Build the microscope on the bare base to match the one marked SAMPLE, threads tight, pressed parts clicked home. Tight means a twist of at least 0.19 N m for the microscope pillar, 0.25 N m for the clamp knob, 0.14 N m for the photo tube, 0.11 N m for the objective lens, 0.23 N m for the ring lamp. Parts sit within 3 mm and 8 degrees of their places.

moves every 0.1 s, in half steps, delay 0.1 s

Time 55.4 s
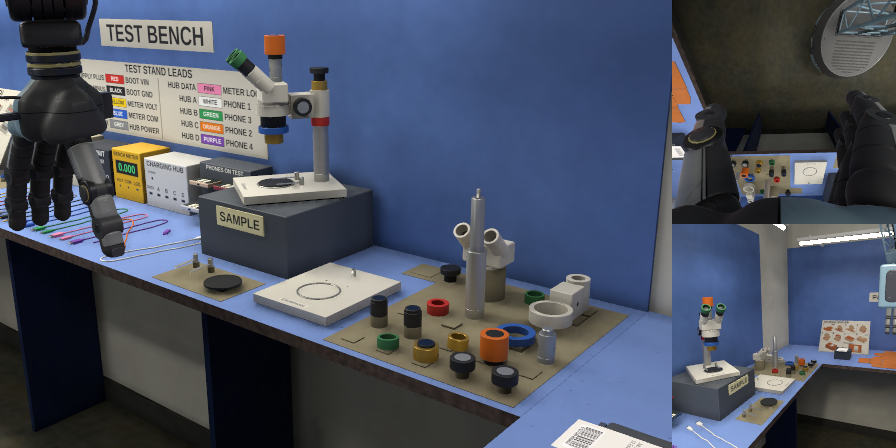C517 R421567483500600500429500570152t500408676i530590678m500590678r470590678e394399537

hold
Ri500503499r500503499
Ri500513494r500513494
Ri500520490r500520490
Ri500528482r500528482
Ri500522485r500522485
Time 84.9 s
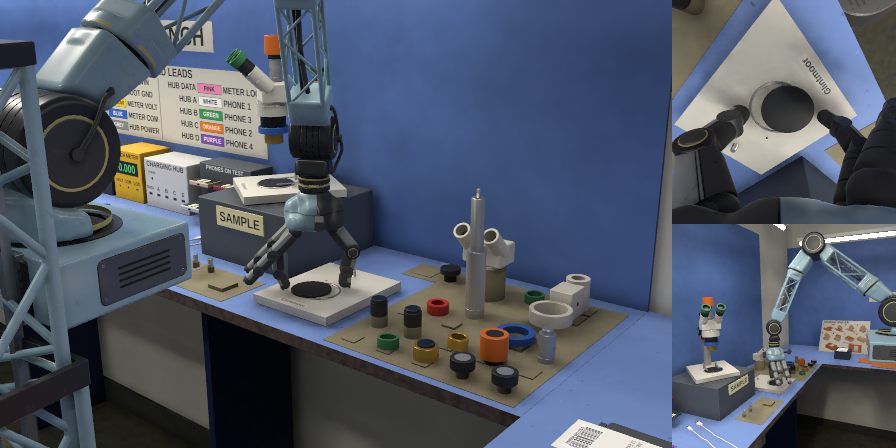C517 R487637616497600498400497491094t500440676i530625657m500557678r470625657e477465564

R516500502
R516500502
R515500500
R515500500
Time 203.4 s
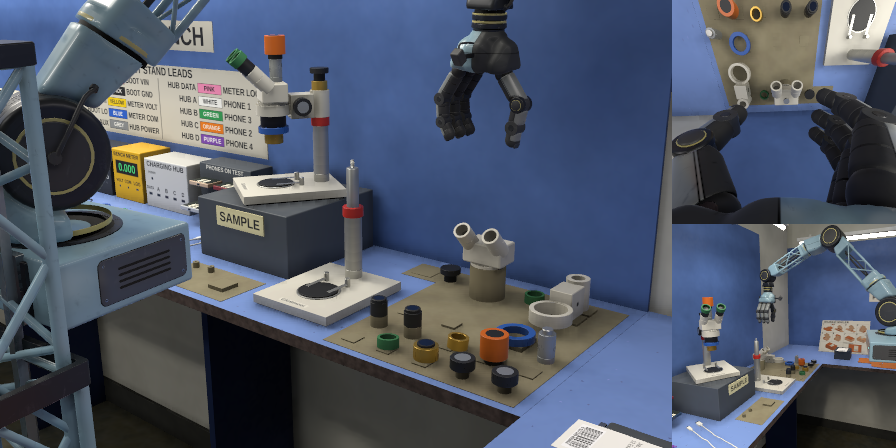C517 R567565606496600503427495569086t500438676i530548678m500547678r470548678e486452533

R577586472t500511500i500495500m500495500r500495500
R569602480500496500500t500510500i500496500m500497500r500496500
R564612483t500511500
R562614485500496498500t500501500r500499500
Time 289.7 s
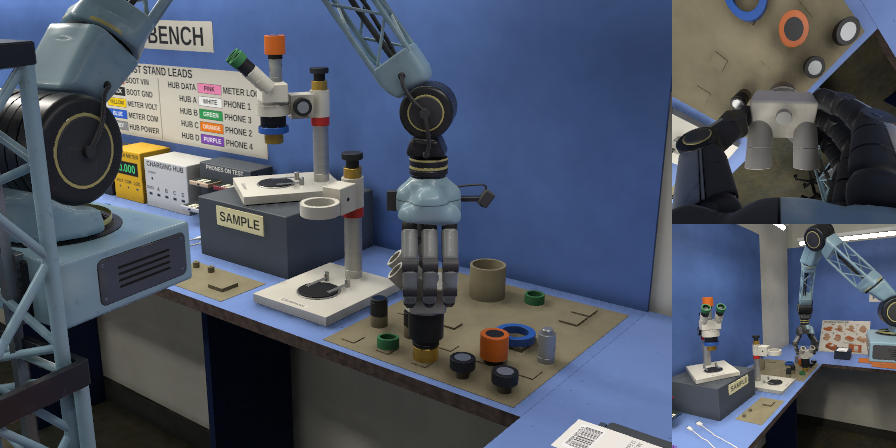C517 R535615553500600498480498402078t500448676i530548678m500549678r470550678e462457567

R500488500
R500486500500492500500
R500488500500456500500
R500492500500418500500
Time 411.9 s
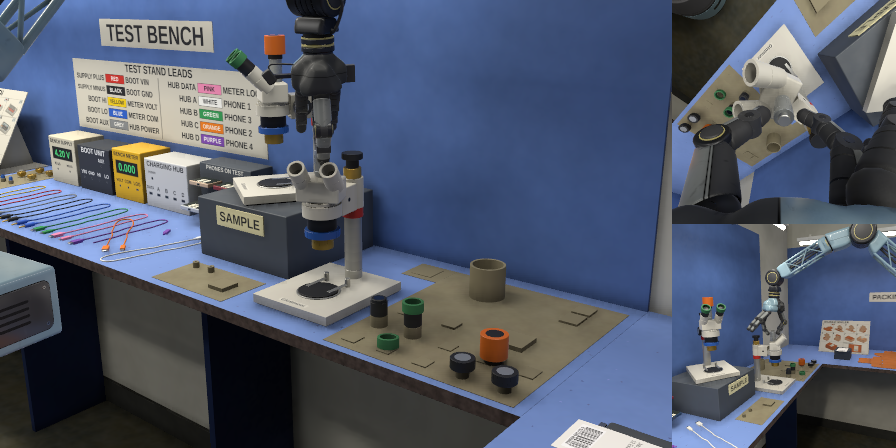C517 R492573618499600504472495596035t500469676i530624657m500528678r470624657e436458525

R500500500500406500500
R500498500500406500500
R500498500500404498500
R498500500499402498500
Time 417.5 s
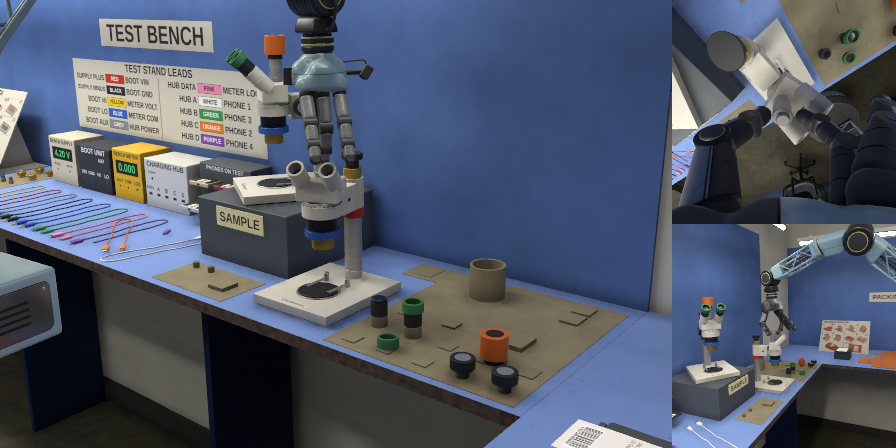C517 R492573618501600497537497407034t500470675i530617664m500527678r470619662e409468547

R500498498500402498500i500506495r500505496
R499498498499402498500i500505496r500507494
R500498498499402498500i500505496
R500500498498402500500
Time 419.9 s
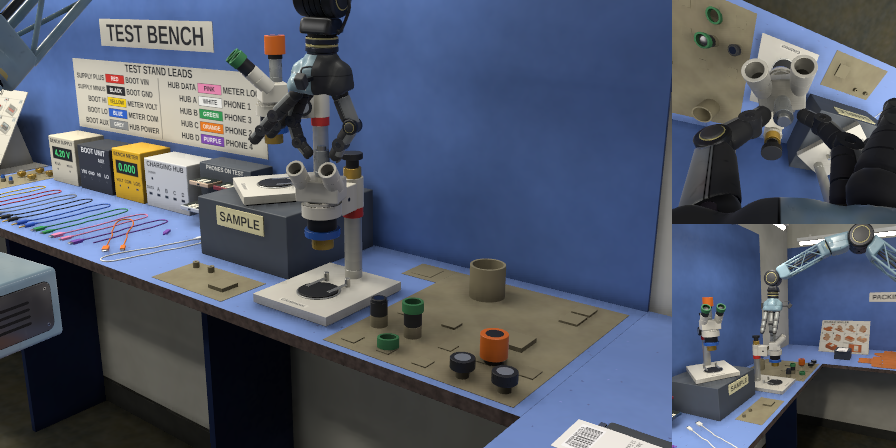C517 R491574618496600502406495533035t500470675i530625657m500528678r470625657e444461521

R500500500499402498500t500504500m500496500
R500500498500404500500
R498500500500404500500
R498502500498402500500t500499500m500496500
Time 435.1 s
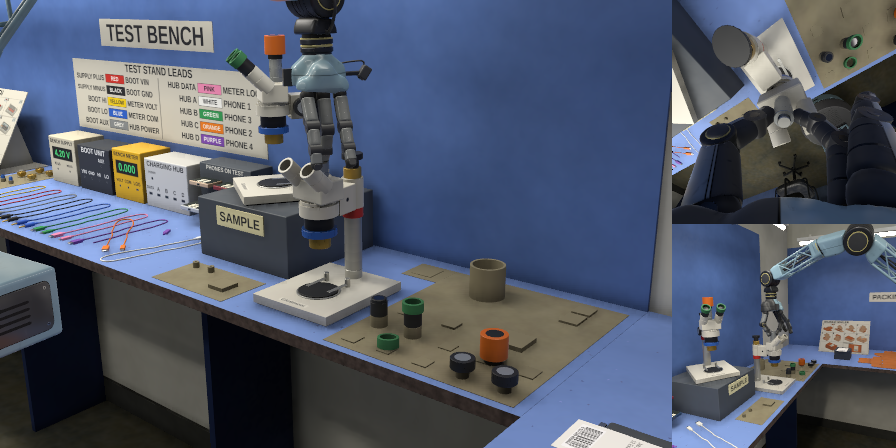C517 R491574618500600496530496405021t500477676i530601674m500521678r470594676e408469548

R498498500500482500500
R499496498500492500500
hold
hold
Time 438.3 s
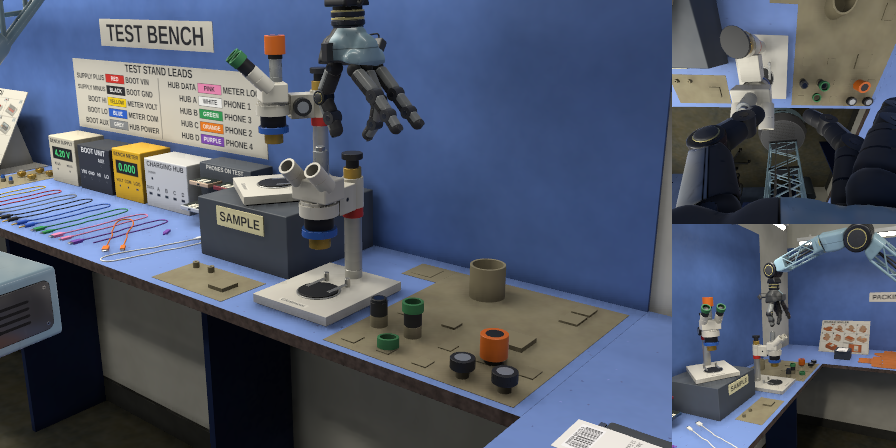C517 R508564609501600498579498439052t500461676i530624658m500537678r470624657e419464540

R548602440500448498500
R546606439500458498500
R543606435500466498500
R541606434500470500500
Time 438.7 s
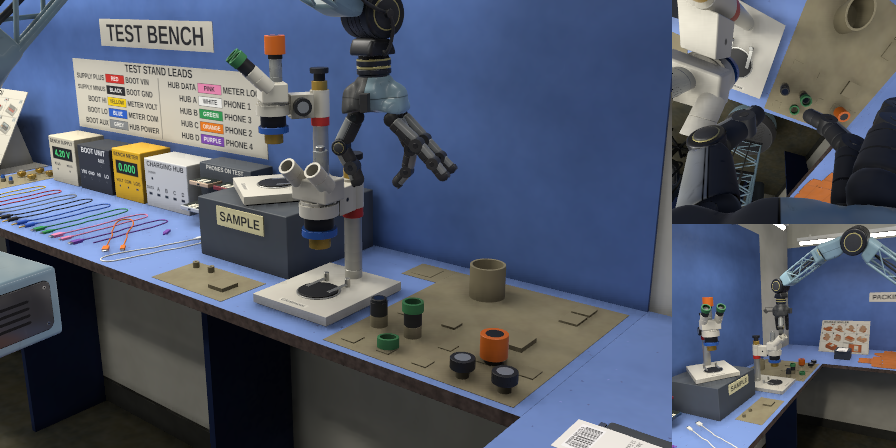C517 R518584597502600498595498470052t500461676i530624658m500537678r470624657e430466537

R539606434500472500500
R538602438500474498500
R535592445500478498500
R529576452500480498500
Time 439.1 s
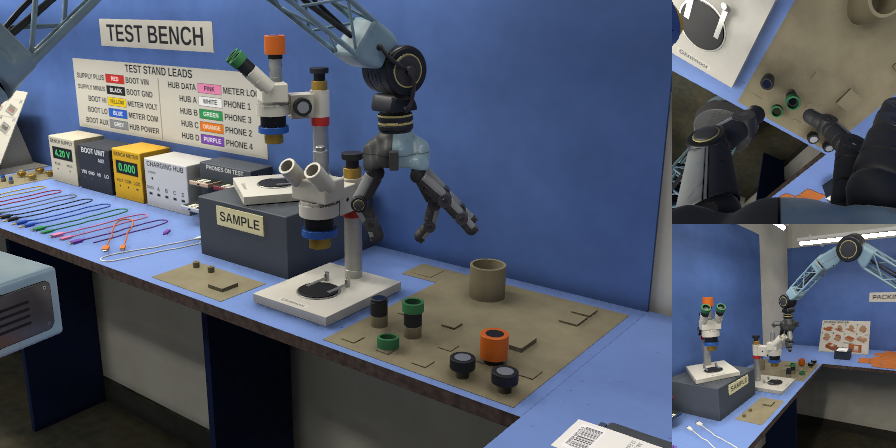C517 R526606584502600499599498490053t500461676i530624658m500537678r470624657e441472536

R524562461500484498500
R518544471500490500500
R510528484500494500500
R506514491
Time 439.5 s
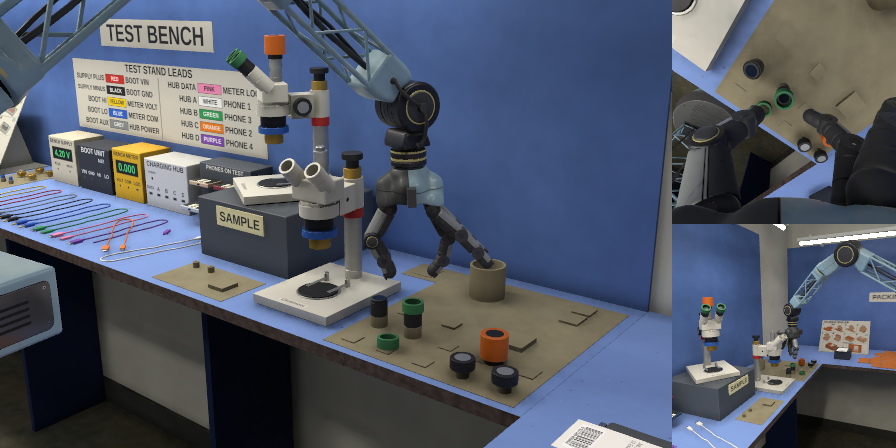C517 R531617577502600499600498500053t500461676i530624658m500537678r470624657e448477534

R501504496500498498500
R500500498
R500500500
hold
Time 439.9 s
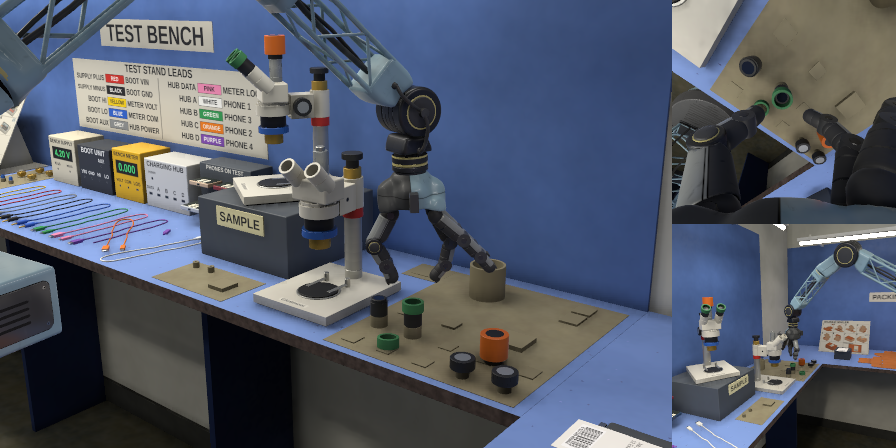C517 R531619576503600499600497501053t500461676i530624658m500537678r470624657e449477534

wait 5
R500500500
hold
R500502500
hold
hold
R500514502
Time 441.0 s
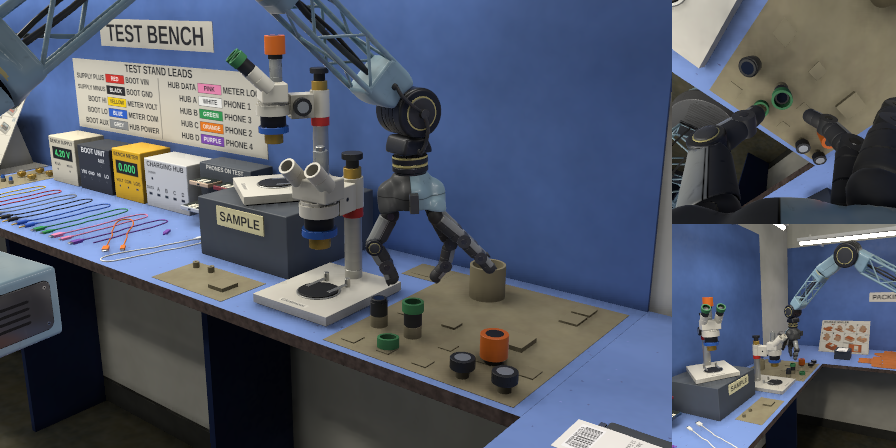C517 R531619576503600499600497501053t500461676i530624658m500537678r470624657e450477534

R499530504
R499550504
R499556504
R500546502500500500500
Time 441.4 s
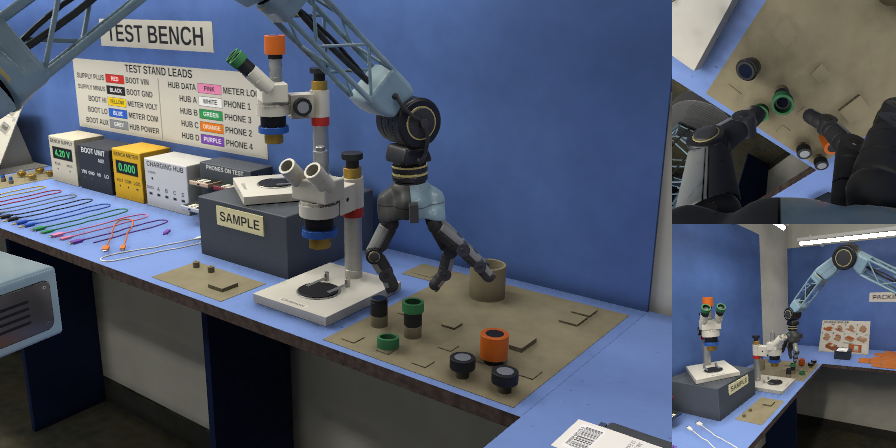C517 R531624576503600499600497501053t500461676i530624658m500537678r470624657e451481535

R500530500
R500514500
hold
hold
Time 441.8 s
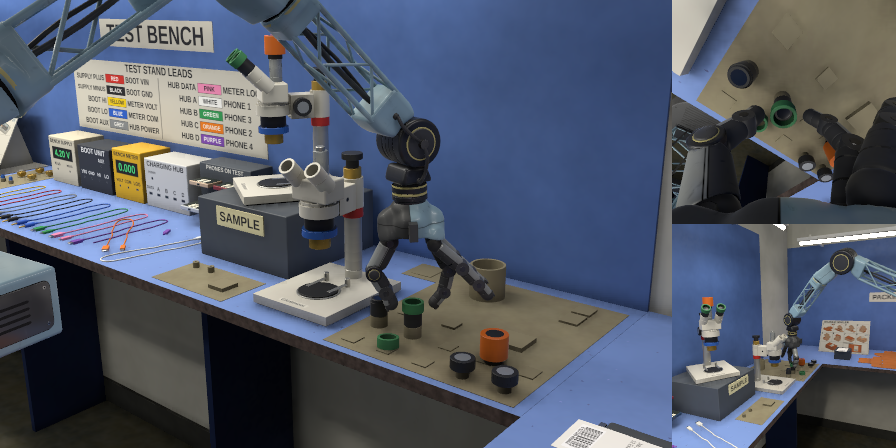C517 R531632577503600499600497501053t500461676i530624658m500537678r470624657e453485537

Rt500502500m500498500
Rt500505500m500494500
Rt500509500m500491500
Rt500511500m500489500
Rt500503499m500495499
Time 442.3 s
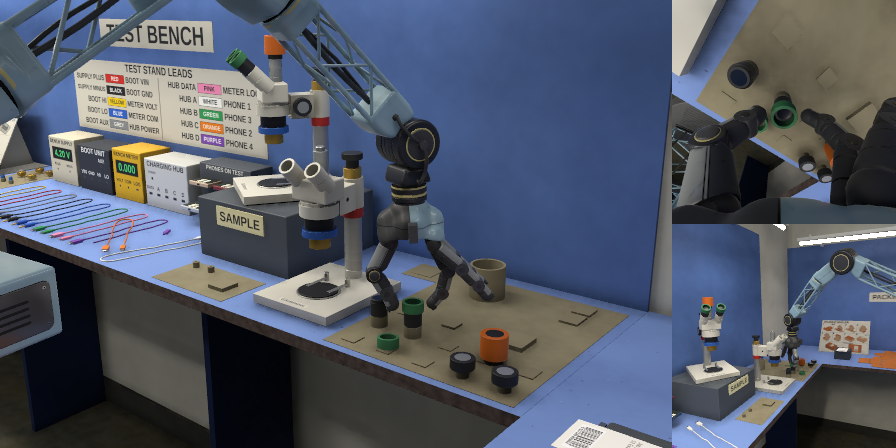C517 R531632577503600499600497501044t500465676i530624658m500532678r470624657e453485537

Rt500510497i500498502m500484495r500495504
Rt500518494i500495505m500472489r500493506
Rt500524491i500491507m500466485r500492506
Ri500491507m500468486r500492506
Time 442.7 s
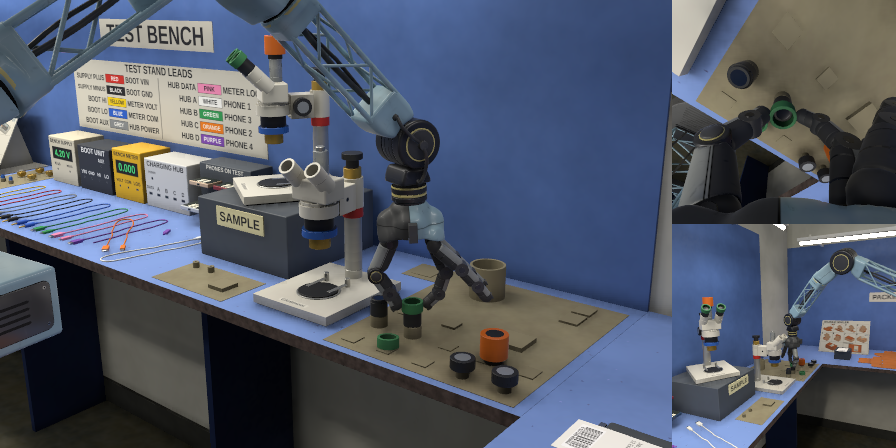C517 R531632577503600499600497501032t500471675i530620661m500525677r470620661e453485537

Rt500524491i500492506m500466485r500492506
Ri500492505r500492505
Rt500523492i500492505r500492505
Ri500492505r500492505
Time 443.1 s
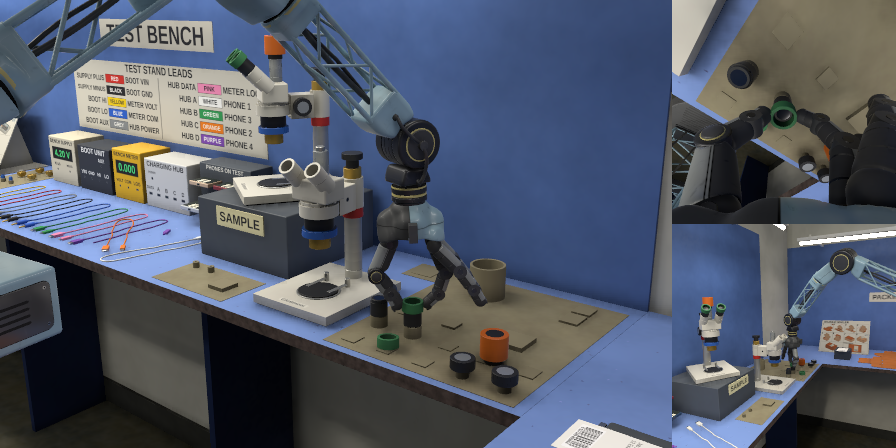C517 R531632577503600499600497501031t500472675i530611668m500525677r470611667e453485537

R500496500i500492505r500492505
R500484500i500492504r500492504
R500468500r500491504
R498448500
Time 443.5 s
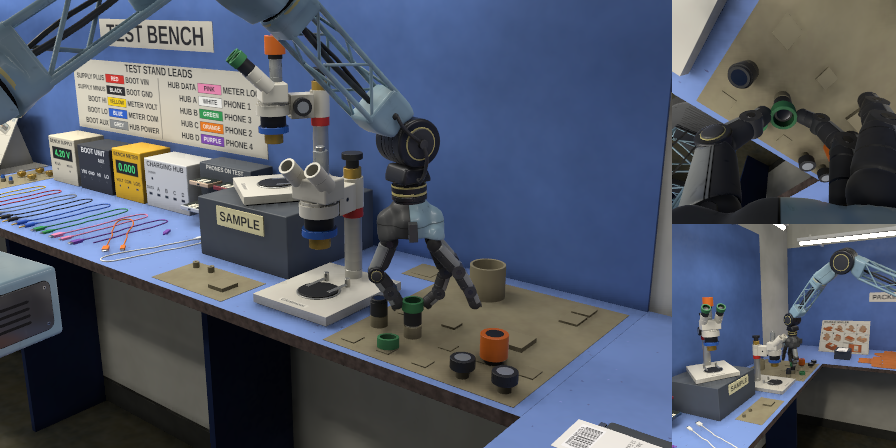C517 R531630577503600499600497501031t500472675i530600674m500525677r470600673e452483536

R490432499502500499500i500496502r500496502e467456492
R460428496508500494500e444430486
R429432494516500487500e429406470
R412436490520500485500e425394452
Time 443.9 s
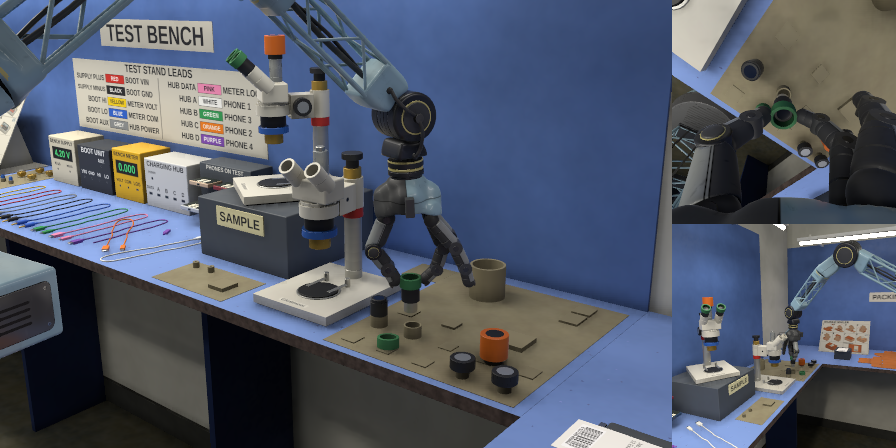C517 R526617576506600503600494501031t500472675i530596676m500526677r470595676e442470532

R406438489520500485500e428396441
R403438490520500485500e430402433
R401434493520500485500e430408425
R398430495520500485500e429414420
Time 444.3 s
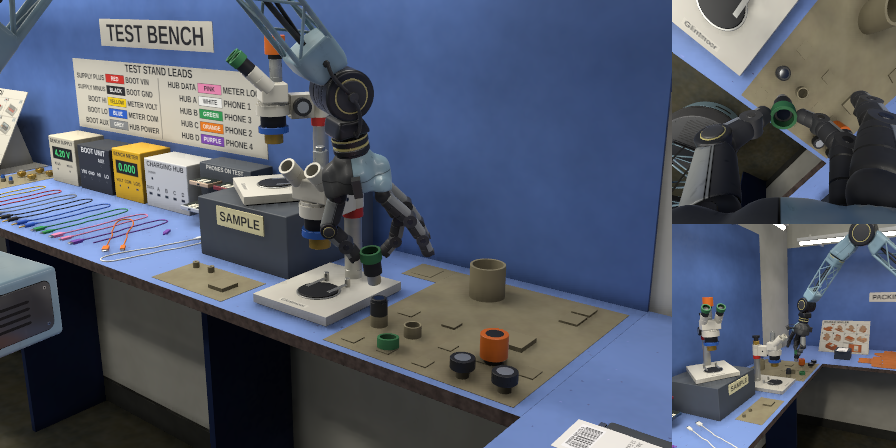C517 R510606575516597516599484499031t500472675i530595676m500525677r470595676e431454523

R393428498522498485500e426420415
R392426502522498485500e426428415
R399424509520500485500e430440418
R409424526522500485500
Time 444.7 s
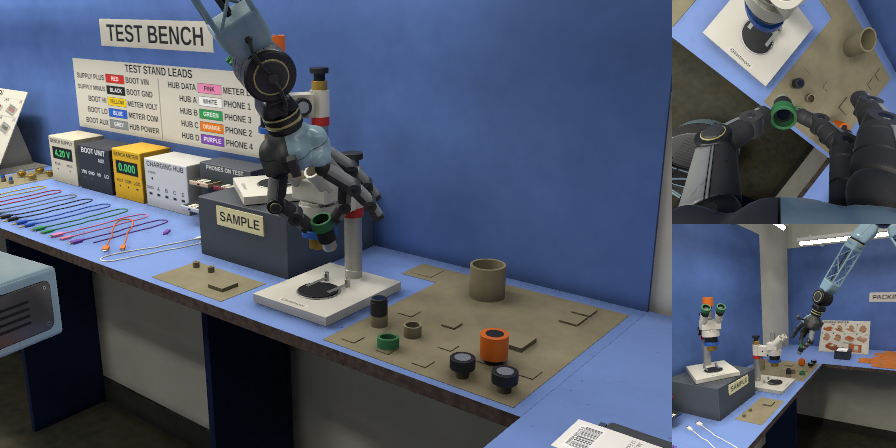C517 R489592574528591531596472496031t500472675i530595676m500525677r470595676e416437506

R422428548523500483500
R438432565523500483500e452478471
R451438580523500483500e467488485
R468442579522500485500e479494495
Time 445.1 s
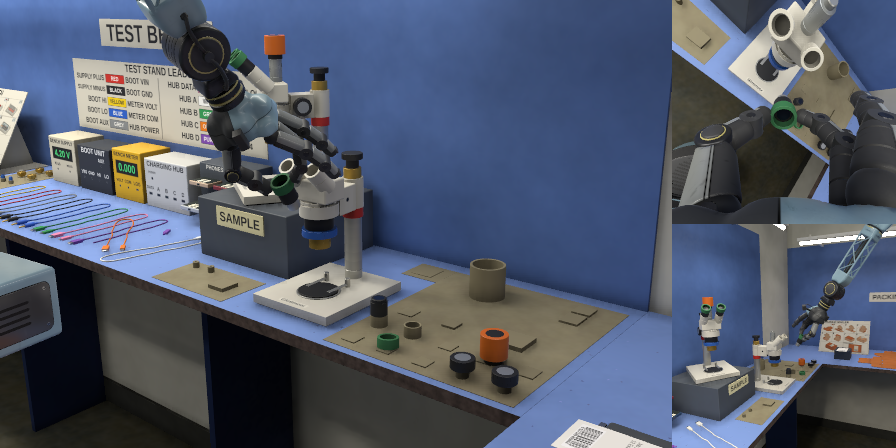C517 R473577583538581544592462491031t500472675i530595676m500525677r470595676e404430495

R475454568517498488500e484500504
R483466551513500489500
R490478532510500492500
R493488519
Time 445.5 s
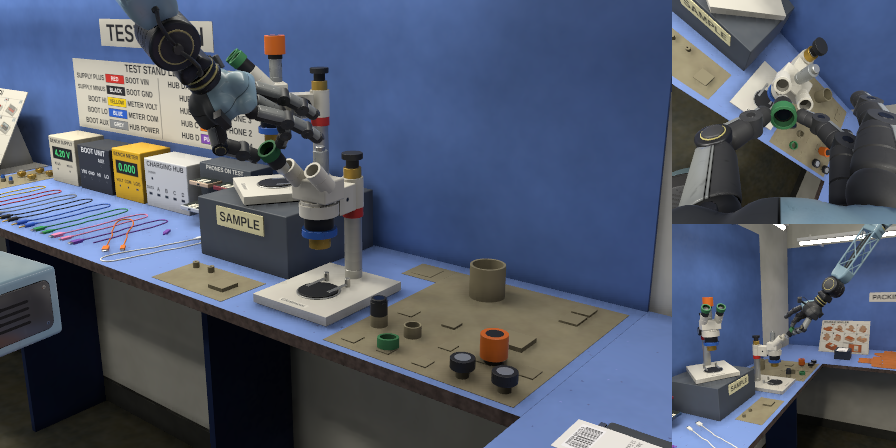C517 R468567597545572553588455486031t500472675i530595676m500525677r470595676e399429495

R498494508
R499498504502500499500
hold
hold
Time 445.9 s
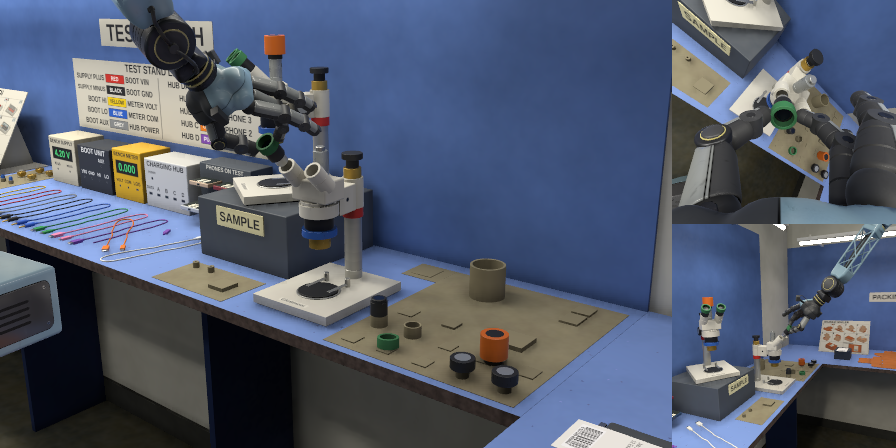C517 R467566599546569555587454485031t500472675i530595676m500525677r470595676e399429496

hold
hold
hold
R501504502
R504508507
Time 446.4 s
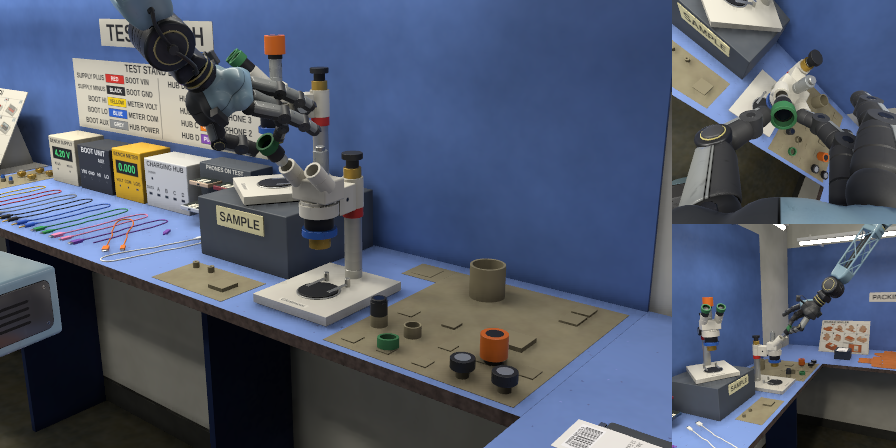C517 R467566599547569556587453484031t500472675i530595676m500525677r470595676e400429496

R505512512
R505512512502498499500
hold
R502502500
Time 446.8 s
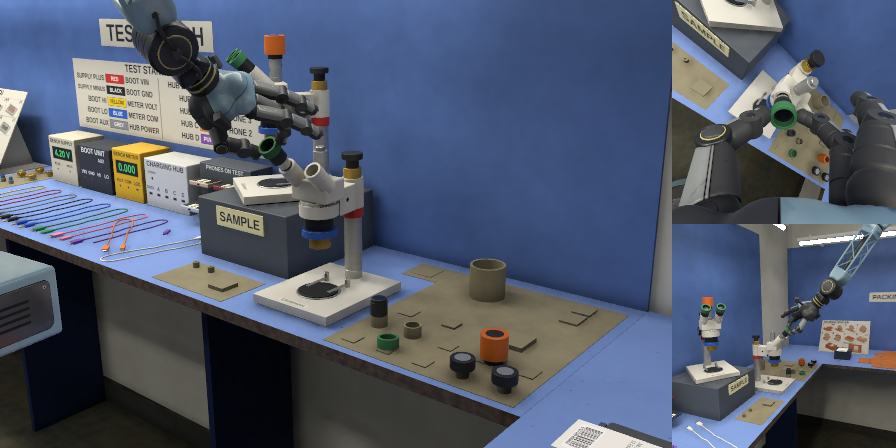C517 R468568601547568556587453485031t500472675i530595676m500525677r470595676e402430498

R500500500500500500500
hold
R502500500
R502500500
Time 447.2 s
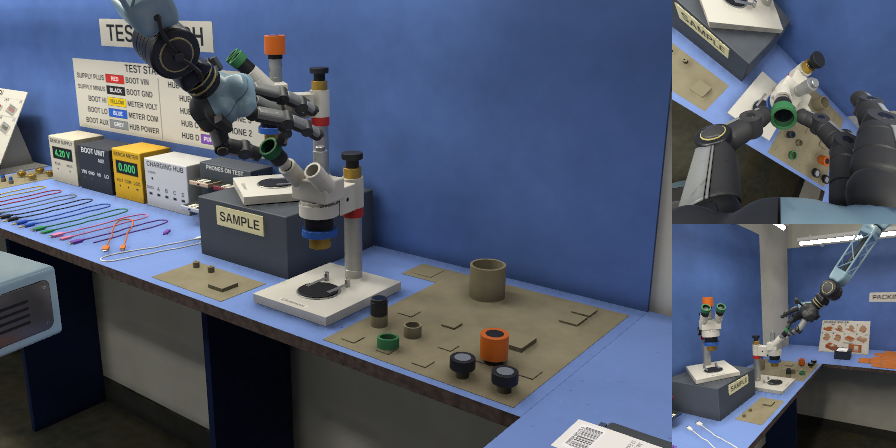C517 R469568602547568556587453484031t500472675i530595676m500525677r470595676e402431498

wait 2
R500500502
hold
R501504502
R503504503
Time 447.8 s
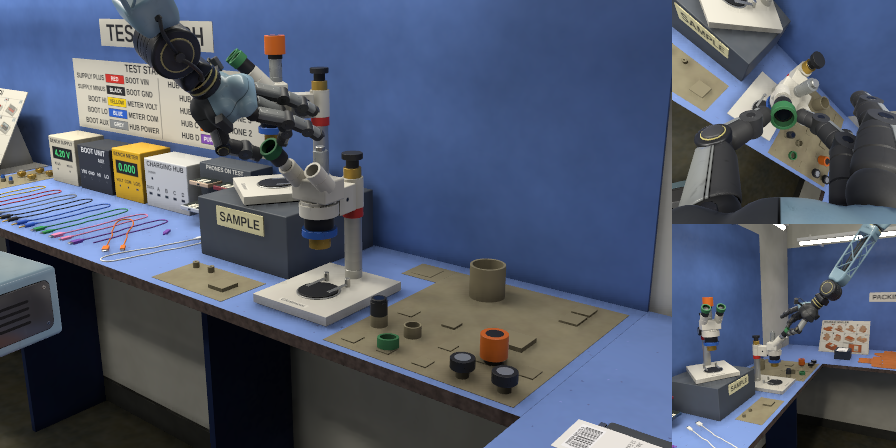C517 R469569602547568556587453484031t500472675i530595676m500525677r470595676e403431499

hold
R502500500
hold
hold
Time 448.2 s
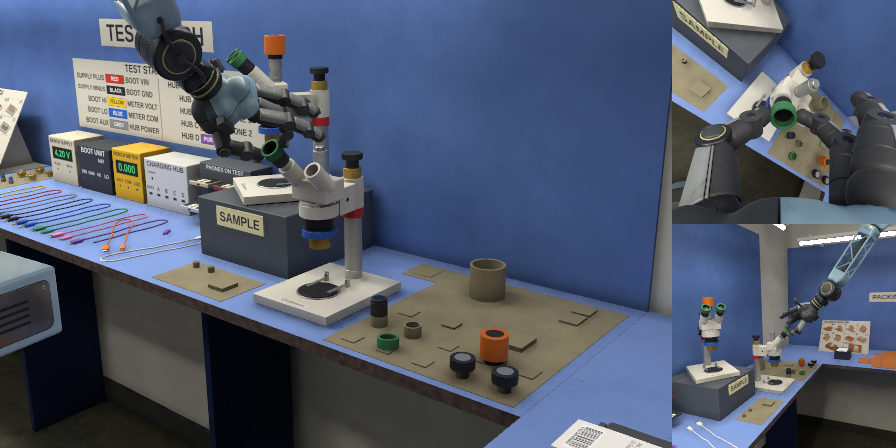C517 R469569602547568556587453484031t500472675i530595676m500525677r470595676e403431500

hold
R503506505
R508512510
R509514513
R508512510
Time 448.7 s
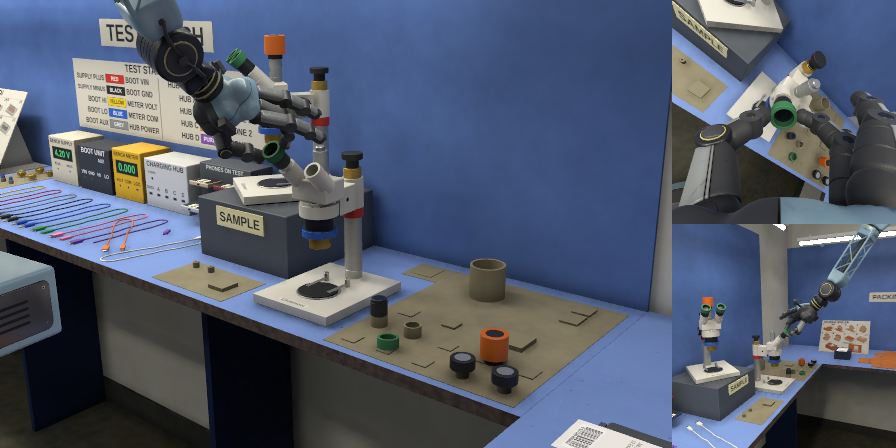C517 R470570603547568556587453484031t500472675i530595676m500525677r470595676e404432501

hold
R502502500
hold
hold
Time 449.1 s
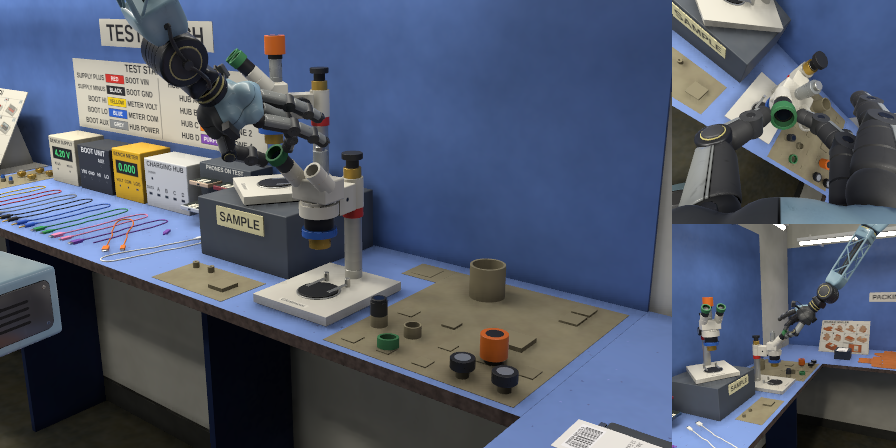C517 R471572605547568556587453484031t500472675i530595676m500525677r470595676e406433503

Rt500512496m500482494
Rt500500499m500499500
Rt500499500m500501500
hold
Rt500499500
Rm500501500
Rt500495500i500502499m500505500r500502499
Rt500492500i500515492m500508500r500514493
Ri500522487r500520489
R500500500t500496500i500522485r500517490
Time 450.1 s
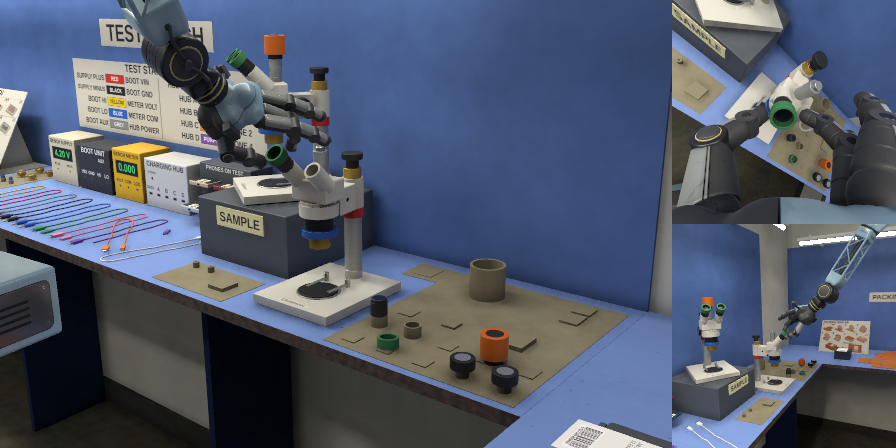C517 R471572605547568556587453484048t500463675i530607670m500534678r470606670e406433503

Rt500499501i500514490r500515489
Ri500509492r500511491
R497494497i500506495r500509493
R491484487
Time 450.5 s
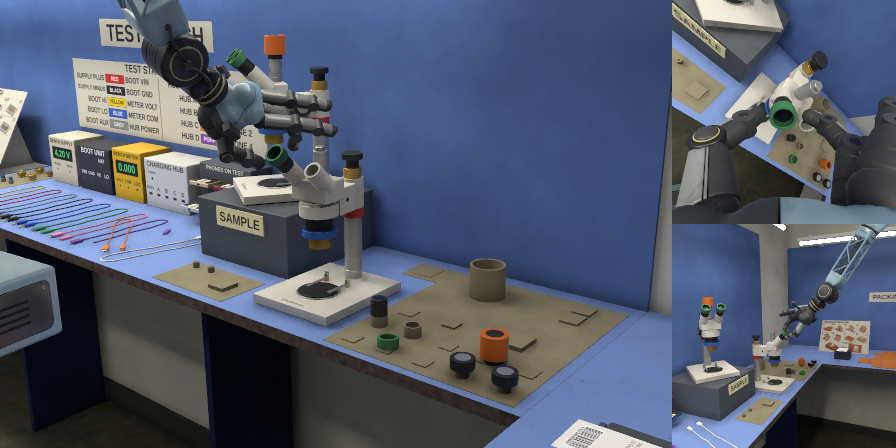C517 R471572605547568556587453484051t500462676i530621660m500536678r470621660e406433503

R483474477
R479468468
R488480464498500501500t500499500m500501501
R506506460493500504500
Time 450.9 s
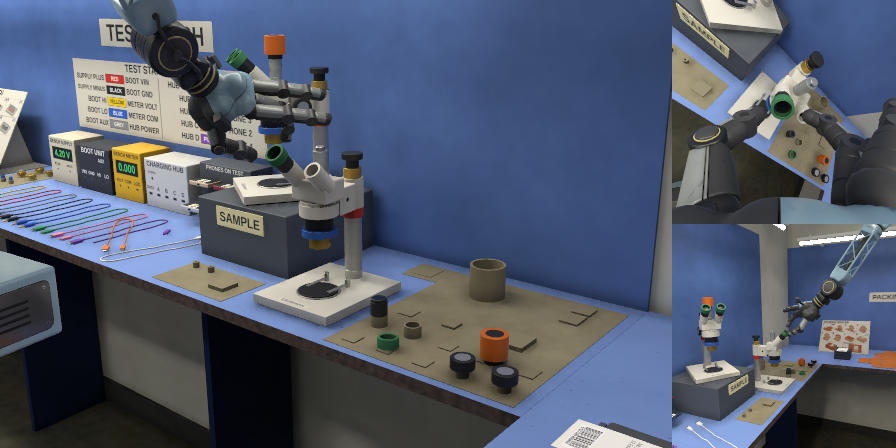C517 R468567600547568557587453484051t500462676i530624657m500536678r470624657e402430497

R530538456490500508500
R548564448487502509500
R559580439485502511500
R562586435483500512500
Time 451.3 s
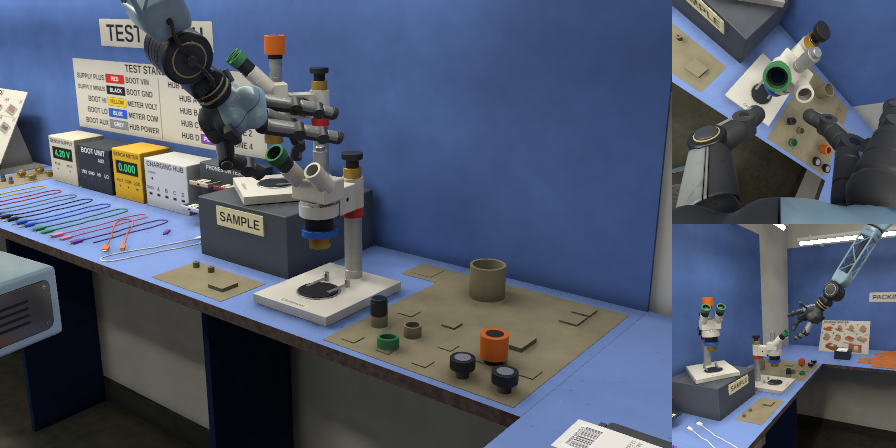C517 R474576590544574551589456487052t500462676i530624657m500537679r470624657e406430496

R566588434481500512500
R570590437478500515500
R572590444473502518500
R575588455465502524500
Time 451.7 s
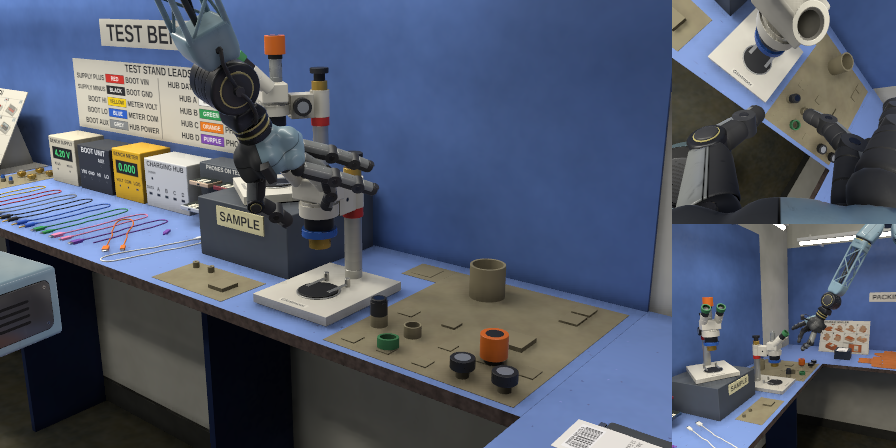C517 R487594577536585540593464493052t500461676i530624657m500537679r470624657e422436500

R576586468458502527500
R579584474456502528500e544580596
R580584477458502527500e572590576
R583582474464502522500e582594560
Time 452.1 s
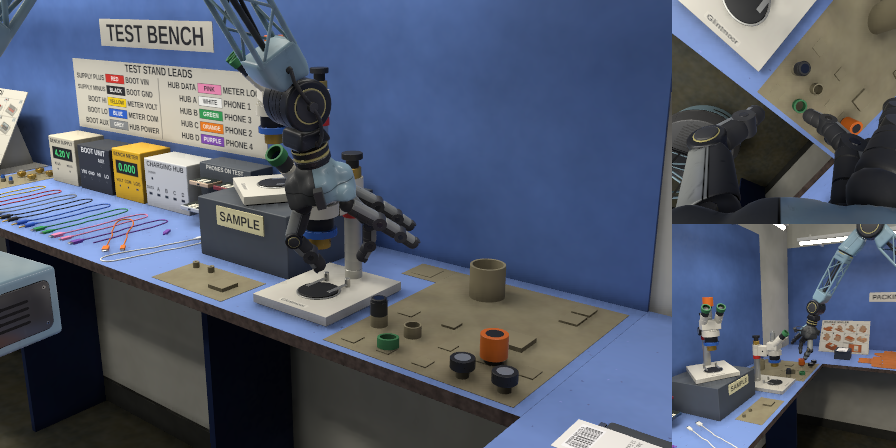C517 R502612570519597514598481500052t500461676i530624657m500537679r470624657e432449516

R577578480468502519500e575596556
R561566487474500514500
R548552489481500512500
R533534490488500507500
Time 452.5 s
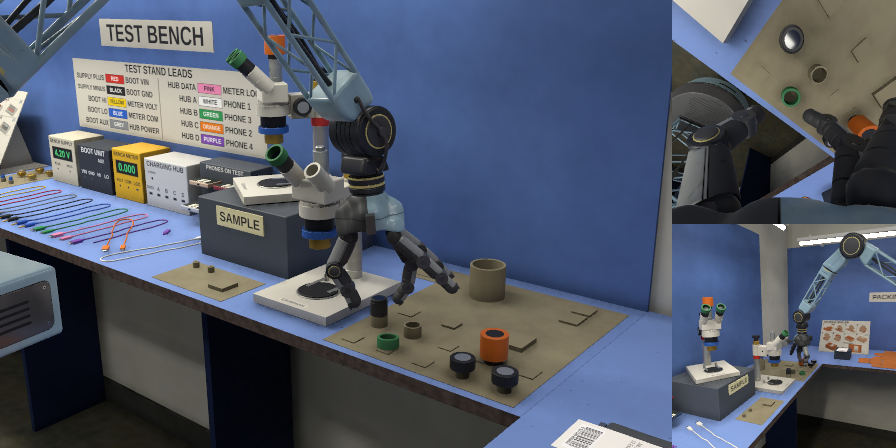C517 R517628565504600492600496502052t500461676i530624657m500537679r470624657e450472528

R522522493493500502500
R509510498496500501500
hold
R500500500
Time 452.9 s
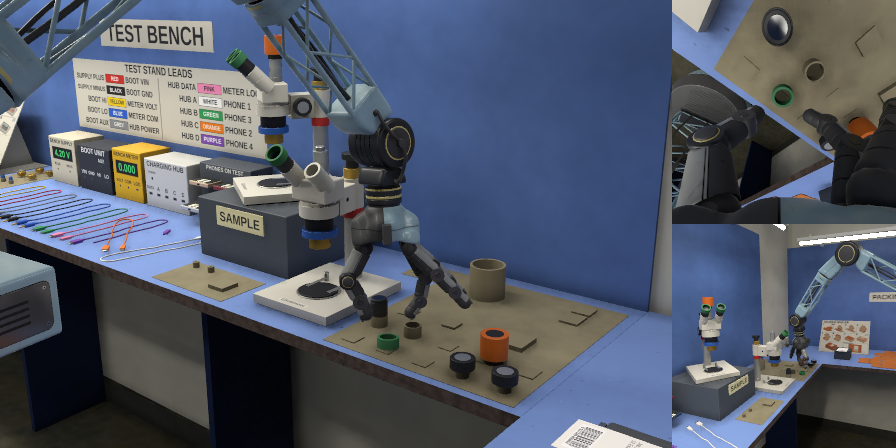C517 R520631564502599488600498502052t500461676i530624657m500537679r470624657e452476530

hold
hold
R500500500
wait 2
R500514502
R499530504
R499548506
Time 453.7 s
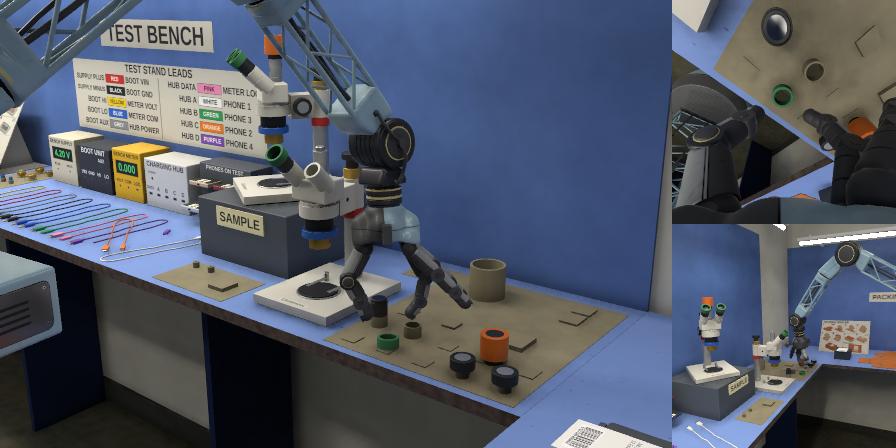C517 R520631564502599488600498502052t500461676i530624657m500537679r470624657e452477531

R501554504
R500546502
R502530500
R500512500
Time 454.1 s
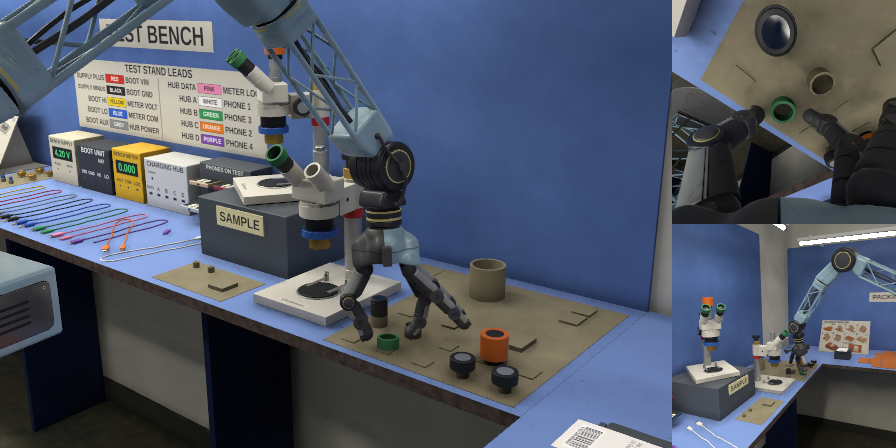C517 R520641565502599487600498502052t500461676i530624657m500537679r470624657e455484534

hold
hold
Rt500502500m500497500
Rt500505500m500494500
hold
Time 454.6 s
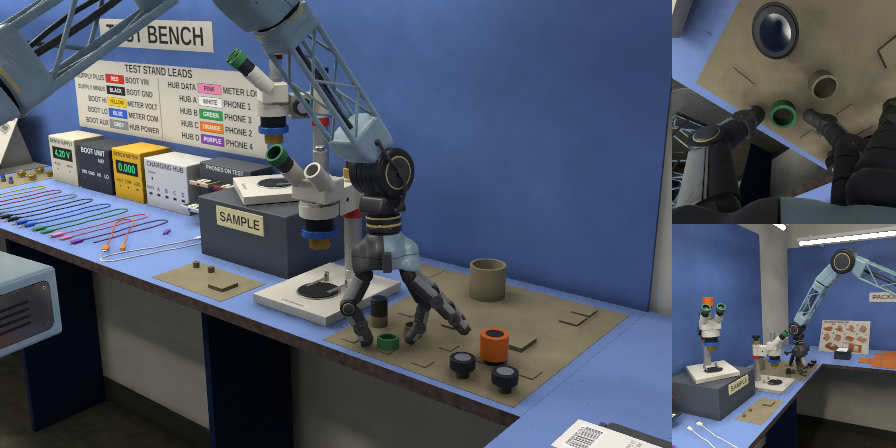C517 R520643565502599488600498502052t500462676i530624657m500536679r470624657e456485534

Rt500506500m500494500
Rt500506500m500495500
Rt500504499m500494498
Rt500511497i500495504m500484495r500496503
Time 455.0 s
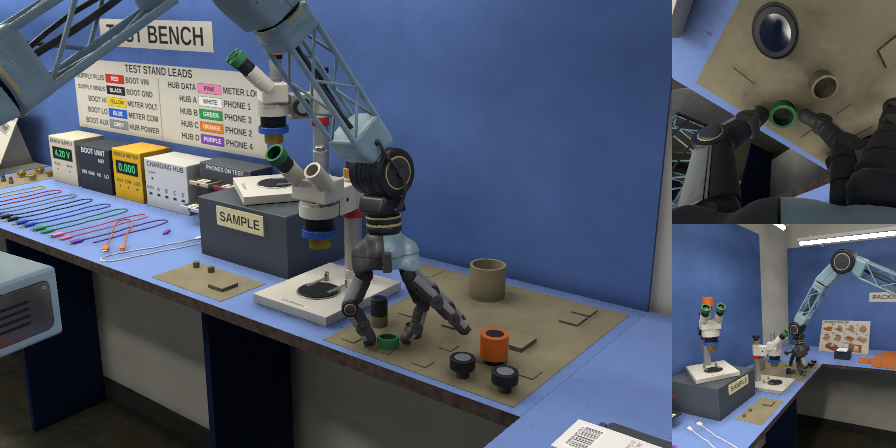C517 R520643565502599488600498502039t500468676i530624657m500529678r470624657e456485534

Rt500502499i500501500m500497499r500500499
Rt500501500m500500501r500501499
Rt500504499i500500501m500495499r500501500
Rt500507498i500493506m500489496r500495504
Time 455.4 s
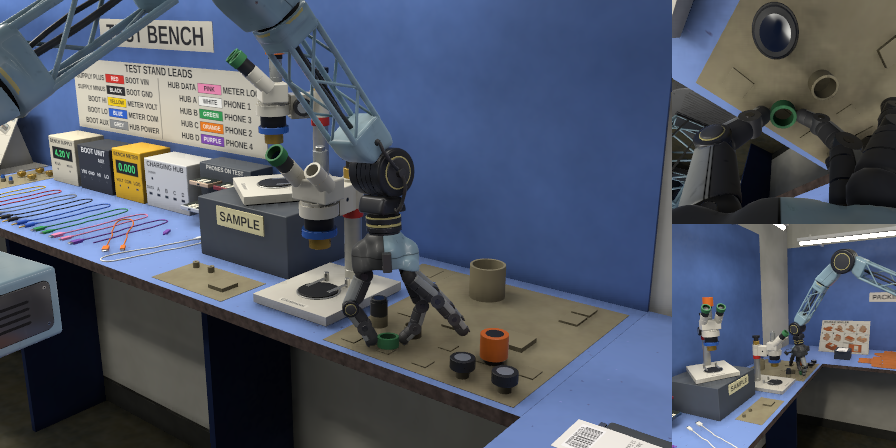C517 R520643565502599488600498502034t500470675i530623658m500527678r470623658e456485534

Rt500508498m500488496r500493506
Rt500507499i500492506m500491498r500492506
R500498500t500506499i500492506m500493499r500492506
R500488500t500505499i500492506r500492506
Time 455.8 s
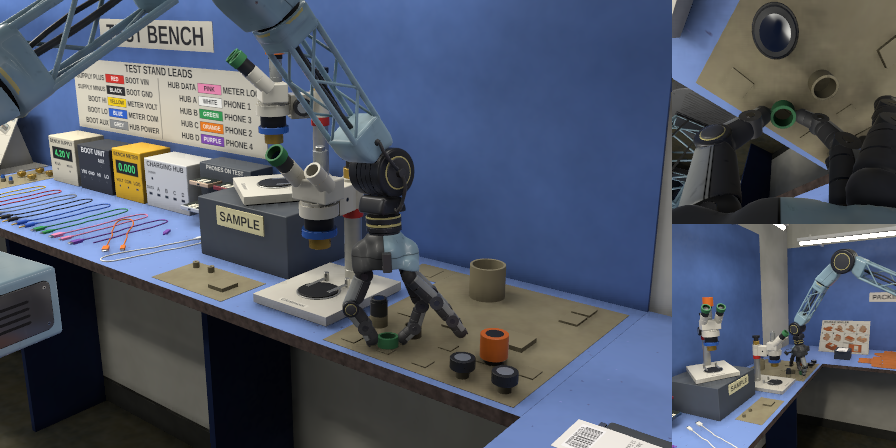C517 R520643565502599488600498502030t500471675i530617663m500525677r470618663e456485534

R500472502t500503500i500492505m500495499r500492505
R499448512502500499500t500501500i500494504m500497499r500492505
R498432526i500498501m500498500r500495503
R496428542504500499500t500501500i500502499m500499500r500501499
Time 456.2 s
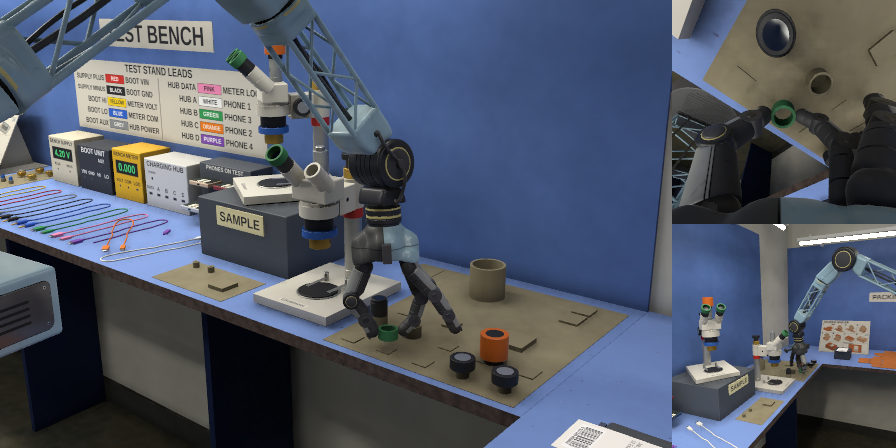C517 R520638566503599488600497502030t500471676i530607670m500525678r470608669e454481533

R497436553506500501500t500500499i500505496r500506496
R494454556510500501500i500507495m500500499r500508495
R492476556513500499500i500508495r500508495
R491498553513500499500i500507495r500507495
